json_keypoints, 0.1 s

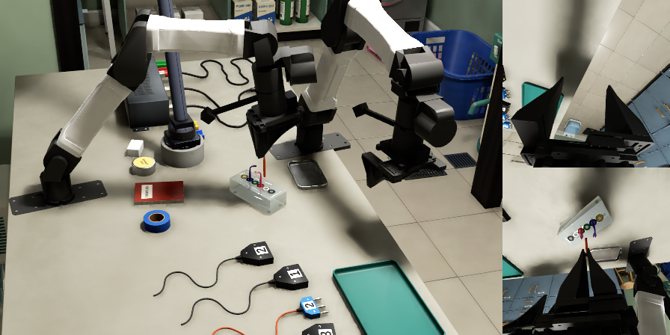R 223 95 116, -2 19 -98, -100 5 3, 6. L 398 293 112, 0 -2 -100, -6 100 -2, 75. Camera 1411 -442 889, -78 34 -53, 39 92 2
{"right": {"points": [225.6, 72.6, 234.2, 236.0, 94.7, 116.0, 210.5, 95.9, 116.8]}, "left": {"points": [397.5, 295.7, 231.7, 394.7, 340.3, 110.6, 400.9, 245.5, 112.8]}}

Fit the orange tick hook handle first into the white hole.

{"right": {"points": [238.2, 71.6, 236.0, 247.6, 94.5, 117.9, 223.2, 95.5, 118.7]}}
